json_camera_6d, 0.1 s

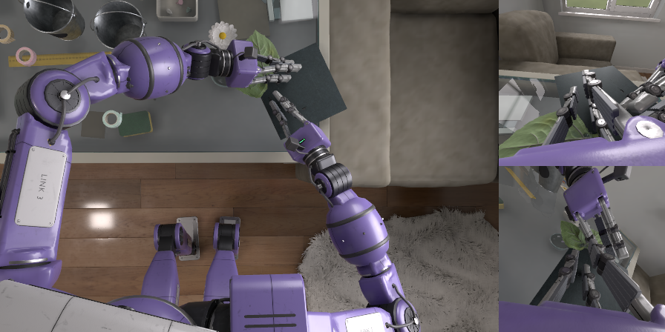R 79 -162 944, -48 -79 37, 74 -59 -31, 14. L 99 -256 944, 91 -5 42, 16 96 -24, 15. Camera 1004, 3 0 -100
{"right": {"position": [0.079, -0.162, 0.944], "rotation": [-0.465, -0.129, -0.876, 0.743, -0.595, -0.307], "gripper": 0.014}, "left": {"position": [0.099, -0.256, 0.944], "rotation": [0.388, -0.287, -0.876, 0.159, 0.957, -0.243], "gripper": 0.015}}

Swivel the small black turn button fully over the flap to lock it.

{"right": {"position": [0.081, -0.164, 0.956], "rotation": [-0.482, -0.195, -0.854, 0.747, -0.601, -0.284], "gripper": 0.014}, "left": {"position": [0.095, -0.259, 0.962], "rotation": [0.422, -0.275, -0.864, 0.172, 0.960, -0.221], "gripper": 0.014}}
